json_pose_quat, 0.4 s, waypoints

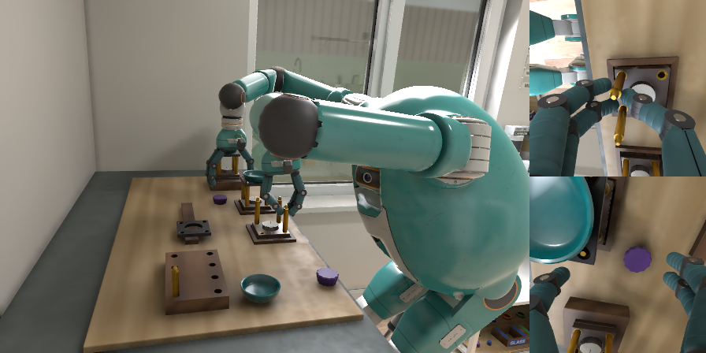R 460 -226 88, -1 0 -100, 93 36 -1, 104, tips 0 -62 146, 12 59 147, -12 58 147. L 347 14 87, -14 4 -99, 99 -2 -14, 5, tips 0 12 145, 12 -15 147, -12 -6 145. Base. Camera 527 839 407, -15 -95 -28, -99 14 5
{"right": {"position": [0.460, -0.226, 0.088], "rotation": [0.003, -0.567, -0.824, 0.003], "gripper": 0.104, "thumb": [0.000, -0.062, 0.146], "index": [0.012, 0.059, 0.147], "middle": [-0.012, 0.058, 0.147]}, "left": {"position": [0.347, 0.014, 0.087], "rotation": [0.064, -0.712, -0.698, 0.037], "gripper": 0.005, "thumb": [0.000, 0.012, 0.145], "index": [0.012, -0.015, 0.147], "middle": [-0.012, -0.006, 0.145]}, "base": [0.000, 0.000, 0.000]}

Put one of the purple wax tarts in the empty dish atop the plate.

{"right": {"position": [0.467, -0.226, 0.083], "rotation": [0.005, -0.572, -0.820, 0.001], "gripper": 0.075, "thumb": [0.000, -0.050, 0.146], "index": [0.012, 0.041, 0.142], "middle": [-0.012, 0.039, 0.140]}, "left": {"position": [0.352, 0.020, 0.116], "rotation": [0.064, -0.714, -0.696, 0.040], "gripper": 0.021, "thumb": [0.000, 0.020, 0.146], "index": [0.012, -0.020, 0.147], "middle": [-0.012, -0.018, 0.147]}, "base": [0.001, 0.001, 0.001]}
